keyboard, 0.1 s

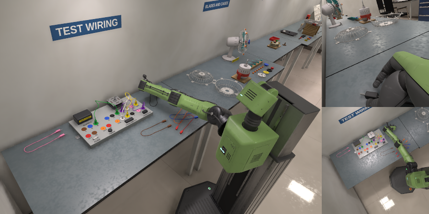R 49 936 1442, -1 72 70, 100 0 2, 14, tips 15 26 124, 15 67 125, 6 43 74, -10 40 66. Base. Camera 957, 5 61 79, 100 -9 0

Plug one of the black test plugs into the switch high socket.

> f1
